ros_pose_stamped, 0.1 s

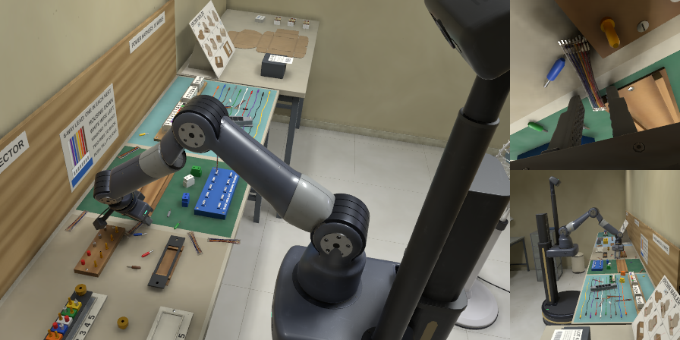R 584 -180 17, -14 -48 -87, 95 -31 2, 28. Base. Camera 175 737 922, 9 -80 -59, -98 -16 8
pose: {position: {x: 0.5844, y: -0.1800, z: 0.0172}, orientation: {x: 0.784, y: 0.564, z: -0.206, w: 0.158}}
gripper: {position: 0.0276}
base: {forward: 0.0000, left: 0.0000, turn_left: 0.000}

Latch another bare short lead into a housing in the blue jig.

pose: {position: {x: 0.5832, y: -0.1802, z: 0.0156}, orientation: {x: 0.784, y: 0.565, z: -0.207, w: 0.153}}
gripper: {position: 0.0002}
base: {forward: -0.0002, left: 0.0002, turn_left: 0.000}
